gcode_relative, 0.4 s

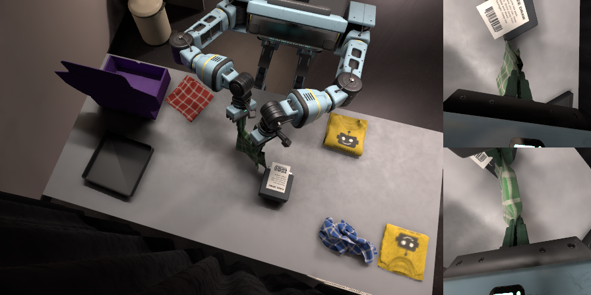R 597 -95 972, 44 13 -89, 74 -60 28, 3. L 665 -7 996, 29 -9 -95, 74 -61 29, 4. Base. Camera 1033 4 2142, -28 -12 -95, -28 96 -4

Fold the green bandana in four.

T1 G91 G1 X37.0 Y-18.3 Z0.0 A-5.2 B-6.6 C8.2 S5.7
T2 G91 G1 X19.3 Y-7.7 Z-2.7 A-5.4 B-6.8 C8.4 S5.5
